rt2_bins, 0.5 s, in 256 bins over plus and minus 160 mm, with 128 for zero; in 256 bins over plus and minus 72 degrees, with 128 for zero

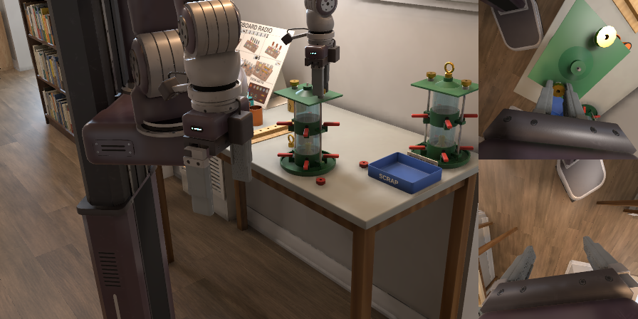R 189 -395 331, 0 0 -100, 34 94 1, 94. L 298 333 240, 0 0 -100, 33 94 0, 23. Base. Camera 345 -1055 686, -18 89 -42, 98 17 -6

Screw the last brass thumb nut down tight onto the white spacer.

0 128 128 128 128 128 128 0 129 129 132 128 128 128 220 128 128 128
